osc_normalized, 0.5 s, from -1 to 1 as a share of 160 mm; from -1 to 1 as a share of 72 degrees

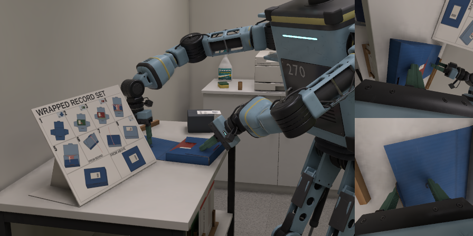R 530 -429 22, -8 7 -99, -70 71 11, 71. L 380 -190 45, 56 -55 -62, 43 -45 78, 0. Base. Camera 1131 1269 564, -40 -89 -24, -91 41 -1

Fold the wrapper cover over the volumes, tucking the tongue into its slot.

[-0.064, 0.067, 0.376, 0.088, 0.084, -0.002, -0.28, 0.000, 0.000, 0.000, 0.000, 0.000, 0.000, 1.00, 0.000, 0.000, 0.000]
